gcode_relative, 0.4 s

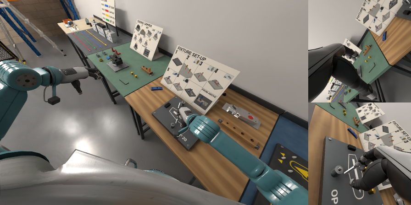R 409 -49 83, 13 2 -99, 94 31 13, 36, tips 14 22 124, 24 73 125, 7 73 126. L 399 419 241, 37 18 -91, -85 46 -25, 96, tips 15 12 123, 21 -106 124, 4 -106 125. Base. Camera 112 20 576, 60 16 -78, 26 -97 0

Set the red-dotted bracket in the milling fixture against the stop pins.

T1 G91 G1 X29.8 Y-61.7 Z10.3 A6.3 B-8.8 C-12.7 S35.4
